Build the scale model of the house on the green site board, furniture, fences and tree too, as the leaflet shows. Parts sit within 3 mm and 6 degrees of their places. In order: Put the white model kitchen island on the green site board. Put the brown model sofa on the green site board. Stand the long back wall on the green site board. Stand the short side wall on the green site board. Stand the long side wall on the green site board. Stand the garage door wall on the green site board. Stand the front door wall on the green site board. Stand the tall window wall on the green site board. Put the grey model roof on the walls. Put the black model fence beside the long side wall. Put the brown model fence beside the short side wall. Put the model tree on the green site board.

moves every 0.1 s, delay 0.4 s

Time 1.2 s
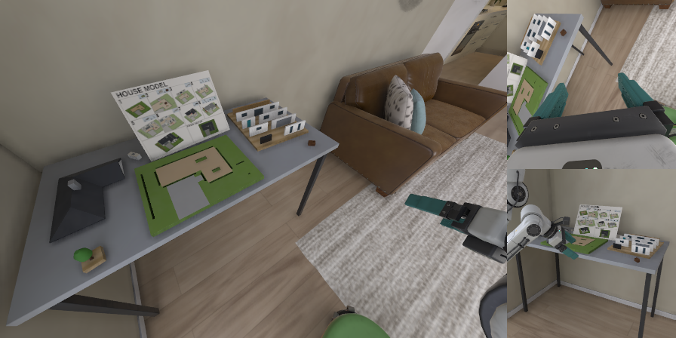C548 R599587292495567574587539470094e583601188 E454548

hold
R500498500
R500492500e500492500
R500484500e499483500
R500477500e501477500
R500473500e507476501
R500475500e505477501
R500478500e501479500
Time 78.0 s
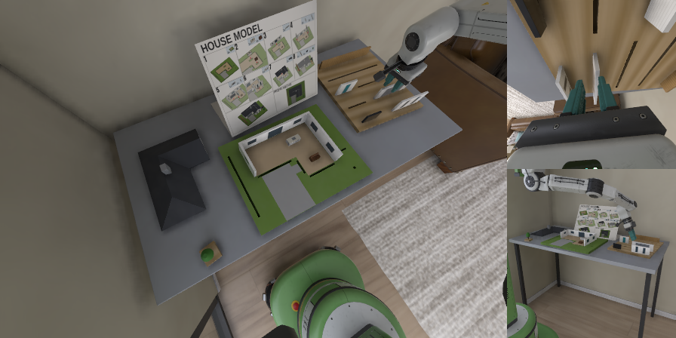C569 R635619378538591519455500589026e622531292 E471569

R500500500
hold
hold
hold
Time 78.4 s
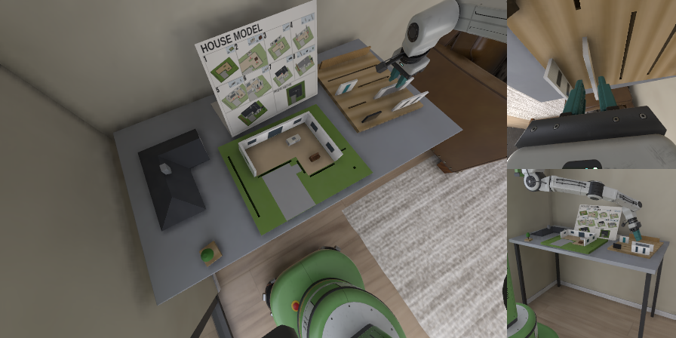C569 R639619381540590516463500593026e618533296 E471569

hold
R507509503
R515519507
R518524508
R516521507501500499500
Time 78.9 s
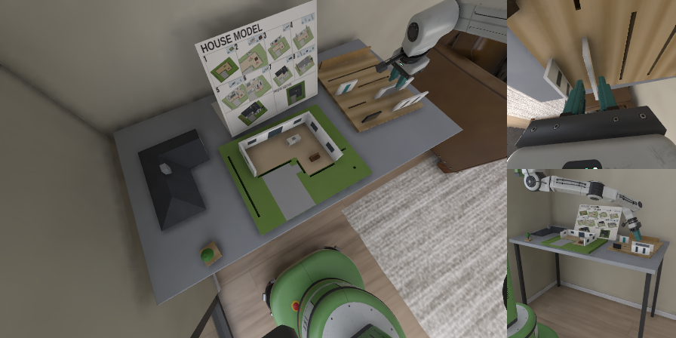C569 R639619381540590516463500593026e618533296 E471569

R513517506
R509512504
R504506502
hold
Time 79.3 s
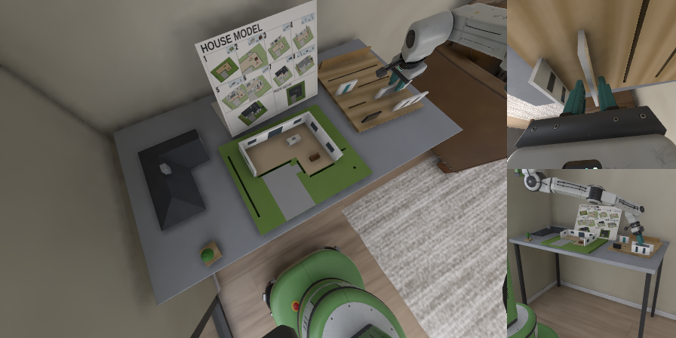C569 R646628384540590516463500593026e612542299 E471569

R500499500
R501499500500500500474
hold
hold
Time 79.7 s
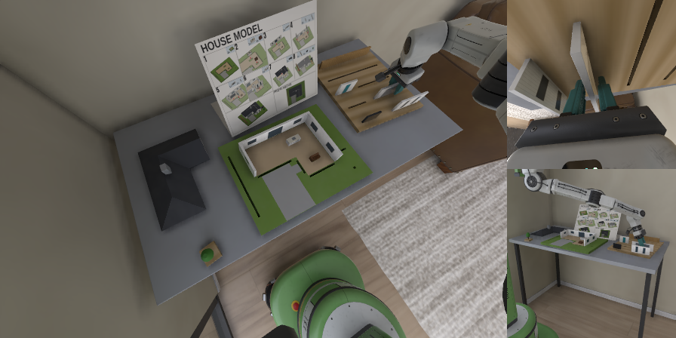C569 R648631385540590516463500593026e608546301 E471569

hold
hold
hold
hold
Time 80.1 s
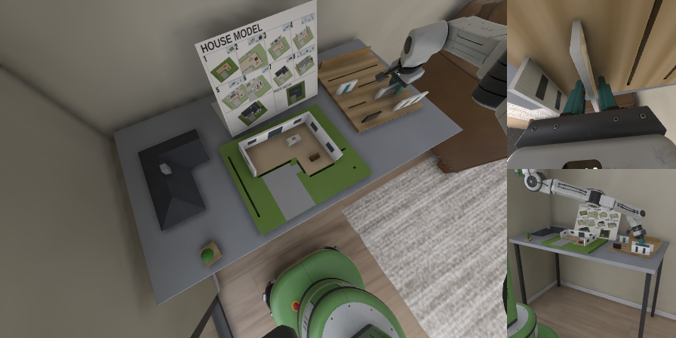C569 R649631385540590516463500593018e608546301 E471569

hold
R500491499
R499481499
R495467497
R488460492
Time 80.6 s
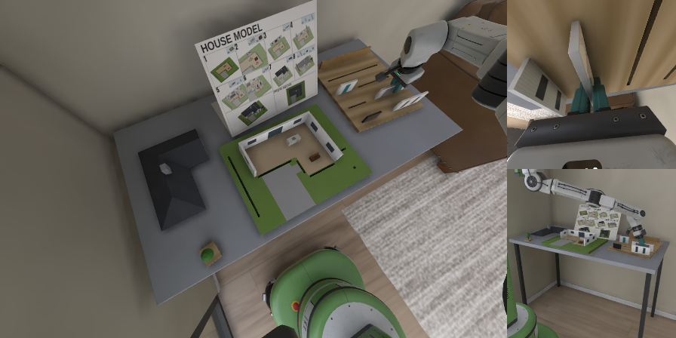C569 R649631385540590516463500593011e608546301 E471569

R476465483
R465478474
R457490469499499501500
R455496467
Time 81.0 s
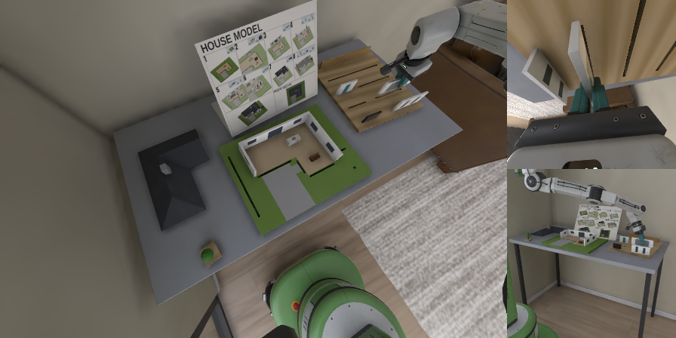C569 R646619383541590517463500593011e617535297 E471569

R453498467500499500500
R453499467e506489494
R453499467
R453499467499499501500
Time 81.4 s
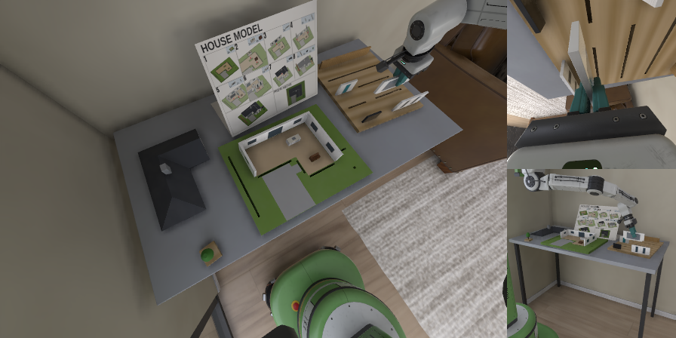C569 R629613372540590517461500592011e625524290 E471569

R453498467
R453499467
R453499467
R453499467500499500500e490501511
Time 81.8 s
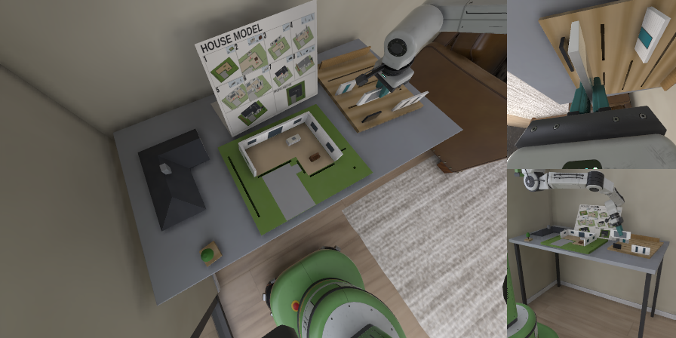C569 R609612358540590518460500592011e626519288 E471569

R454498467e489505512
R454498467
R454498468499499500500
R454499468
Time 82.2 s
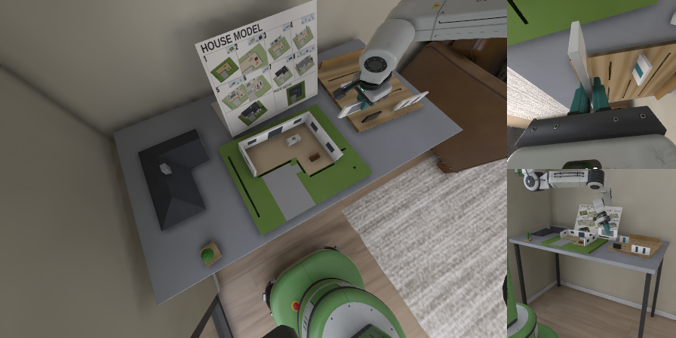C569 R589612344540590518459500591011e623517292 E471569

R454499468
R454499468500499500500
R454498468e468517522
R455498467
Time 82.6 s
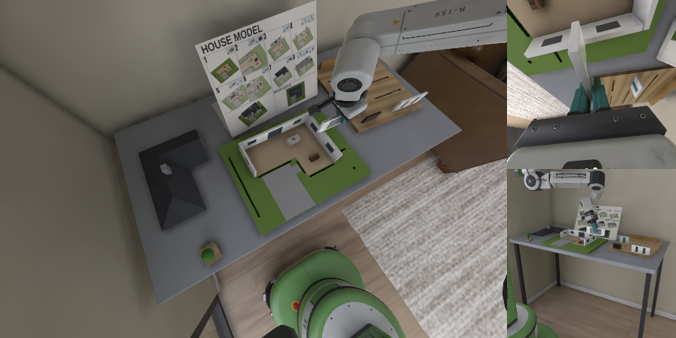C569 R569612331540590518458500591011e616520299 E471569

R455498467
R454498467500499500500
R454499468e447507522
R457501469499499500500e445506518
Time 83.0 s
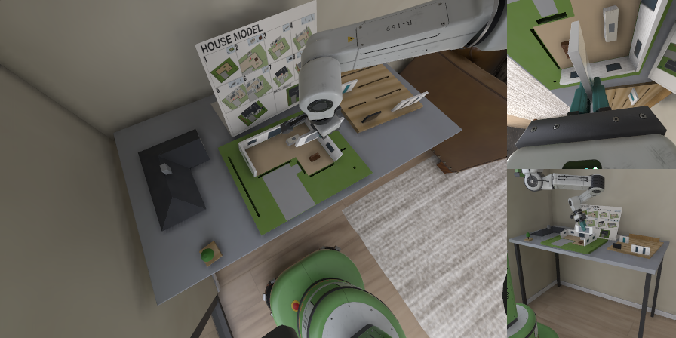C569 R549611317540590519457500590011e602526309 E471569

R464512476e453515511
R474524484
R485532494
R494533500500499501500
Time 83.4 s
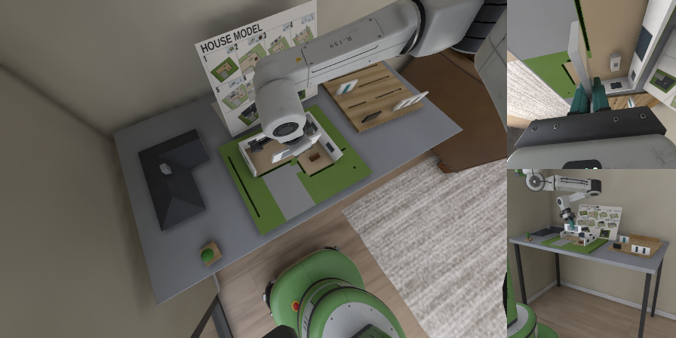C569 R530610304540590519456500590011e580530318 E471569

R498526503
R499517502
R500508501
hold
